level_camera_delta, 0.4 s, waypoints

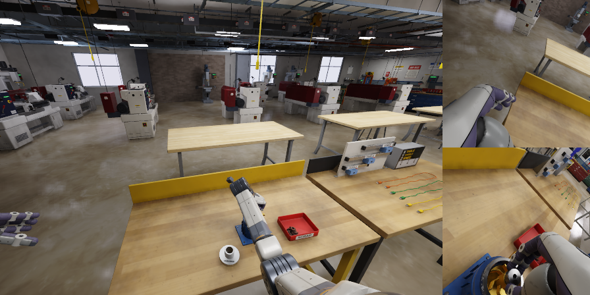R 159 631 649, 0 100 0, 84 0 55, 16, tips 12 29 124, 24 59 125, 5 60 125, -10 43 56, -22 42 50. L -440 330 285, 61 58 53, 72 -14 -68, 96, tips 15 12 123, 21 -106 124, 4 -106 125, -13 -107 122, -28 -104 102. Base. Camera 1643, 0 40 92, 100 0 0

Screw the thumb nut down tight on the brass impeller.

R500499500499498500500t500498500i500502500m501502500r500499501l500500500 L500500500 B500500500
